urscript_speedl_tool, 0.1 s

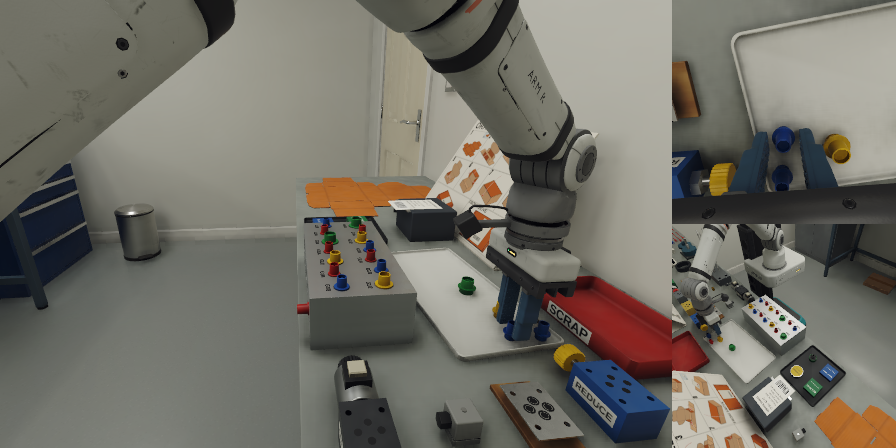R 247 284 391, 0 100 -1, -11 1 99, 27. Base. Camera 1114, 0 34 94, 100 -1 0

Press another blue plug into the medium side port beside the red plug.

speedl(in_tool([0.000, 0.000, 0.000, 0.00, 0.00, 0.00]), a=5)
rq_move(255)
set_base([0.000, 0.000, 0.00])
